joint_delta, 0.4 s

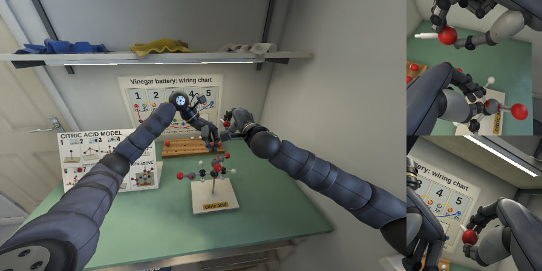R joints 77 17 -72 100 10 -52 78, 625 123 329, 56 51 -65, 65 21 73, 23, tips 14 26 124, 24 64 125, 6 64 125, -10 43 56, -22 42 51. L joints 65 39 -37 90 90 -94 28, 537 156 251, -46 -38 -80, -84 48 26, 4, tips 15 -37 124, 23 -56 125, 6 -56 125, -10 -40 66, -22 -39 59. Torso joints 709. Base. Head 22 33. Camera 133 32 590, 78 31 -55, 37 -93 0

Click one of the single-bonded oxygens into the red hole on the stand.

R312501404618046291579485t500509498i499498500m500494497r500500500l500500500 L475500502505515507539499t500500500i500500500m500500500r501500500l500500500 B500500500 E499500
